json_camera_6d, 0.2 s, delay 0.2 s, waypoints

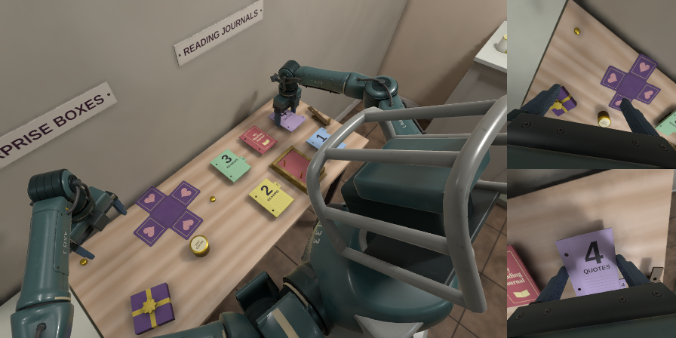R 128 -207 1107, 3 57 82, 68 -61 40, 86. L -358 152 676, 1 56 83, 39 -76 52, 110. Base. Camera 822, -1 -57 -82
{"right": {"position": [0.128, -0.207, 1.107], "rotation": [-0.728, -0.552, 0.407, 0.685, -0.611, 0.397], "gripper": 0.086}, "left": {"position": [-0.358, 0.152, 0.676], "rotation": [-0.921, -0.319, 0.224, 0.390, -0.761, 0.518], "gripper": 0.110}, "base": [0.000, 0.000, 0.000]}

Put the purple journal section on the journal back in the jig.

{"right": {"position": [0.127, -0.213, 1.099], "rotation": [-0.722, -0.561, 0.405, 0.692, -0.604, 0.396], "gripper": 0.083}, "left": {"position": [-0.358, 0.153, 0.676], "rotation": [-0.921, -0.319, 0.225, 0.390, -0.761, 0.518], "gripper": 0.110}, "base": [0.000, 0.000, 0.000]}
